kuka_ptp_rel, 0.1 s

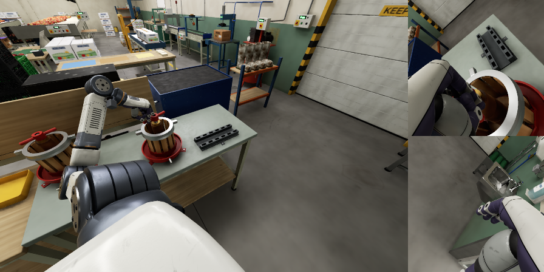R joints 112 67 -60 90 -96 106 -159, 490 -427 548, 0 0 -100, 100 0 0, 96, tips 15 -12 123, 21 106 124, 4 106 125, -13 107 122, -28 104 102. L joints -30 47 80 99 84 -99 -39, 254 642 249, 8 -2 -100, -98 17 -8, 0, tips 21 -44 80, 18 -47 124, 6 -44 75, -10 -40 66, -22 -38 60. Torso joints 731. Head 50 43. Camera 104 62 649, 48 56 -68, 76 -65 0

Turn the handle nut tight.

R: PTP_REL {A1 -0.09, A2 0.18, A3 0.02, A4 0.05, A5 0.05, A6 -0.10, A7 -0.08}
L: PTP_REL {A1 0.82, A2 2.67, A3 -1.81, A4 -4.42, A5 -0.18, A6 1.36, A7 -1.62}
